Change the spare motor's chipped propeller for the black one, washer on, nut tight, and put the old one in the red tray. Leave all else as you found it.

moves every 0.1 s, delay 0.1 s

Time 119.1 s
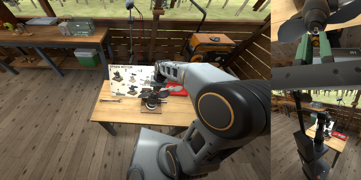C553 R539624344500600500599500487016e547537268 E517553

R500503500
R500504500
R500505500
R500505500
R500505500
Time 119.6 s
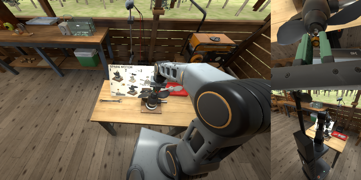C553 R539627344500600500599500487016e547537269 E517553

R500505500
R500505500
R500505500
R500505500
R500506500
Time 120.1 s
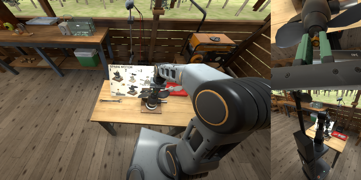C553 R539630344500600500599500487016e547537271 E517553

R500505500
R500505500
R500505500
R500505500
hold
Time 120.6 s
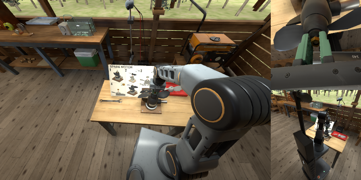C553 R538632344500600500599500487016e547538272 E517553

hold
hold
hold
R500500500500504500500
R501500500500523500500
R501500500500544500500
